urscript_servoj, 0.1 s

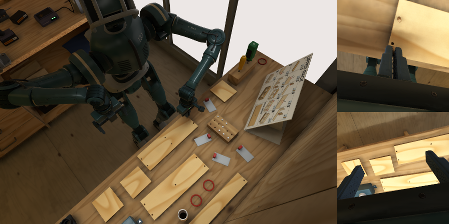R joints -13 120 32 129 -57 84 -131, 311 -277 320, 0 0 -100, 0 100 0, 110. L joints 85 25 -106 102 -99 73 -100, 411 66 62, 0 0 -100, 0 -100 0, 4. Torso joints 437. Base. Camera 823 -349 1147, -40 28 -87, 68 72 -8
servoj([-0.2206, 2.0945, 0.5575, 2.2540, -0.9926, 1.4641, -2.2834]) # right
rq_move(0) # right
servoj([1.4802, 0.4372, -1.8559, 1.7851, -1.7307, 1.2767, -1.7533]) # left
rq_move(245) # left
set_torso([0.437])
set_base([0.000, 0.000, 0.0000])

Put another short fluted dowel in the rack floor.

servoj([1.4539, 0.4308, -1.8716, 1.7691, -1.7605, 1.2520, -1.7522]) # left
rq_move(255) # left
set_base([0.000, 0.000, -0.0002])
